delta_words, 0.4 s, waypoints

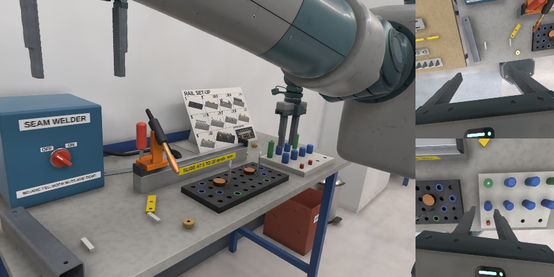R 337 334 1136, -1 100 0, 82 1 57, 51. L -212 45 519, 0 100 0, 71 0 71, 128. Base. Camera 444, 2 28 96, 100 -6 0

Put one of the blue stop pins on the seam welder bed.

R right 14 down 18 away 11 ccw 1 L away 1 tipaway 0 B500500500
